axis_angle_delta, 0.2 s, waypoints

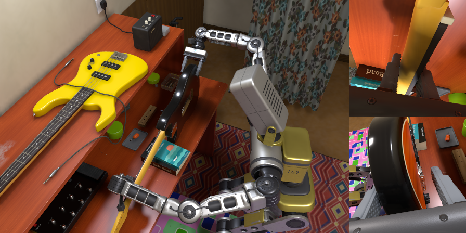R 413 -416 264, 21 81 -55, 97 -25 -1, 68. L 585 174 76, -12 -46 -88, 97 -26 0, 22. Base. Camera 263 916 1368, 12 -67 -73, -99 -15 -3

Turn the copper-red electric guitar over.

right position: 0.0 -0.7 -1.4; rotation: 0.94 -0.35 0.00 6.3
left position: 0.0 -0.1 0.0; rotation: -0.53 -0.18 0.83 0.5; gripper: 0.0
base: 0.0 0.0 0.0
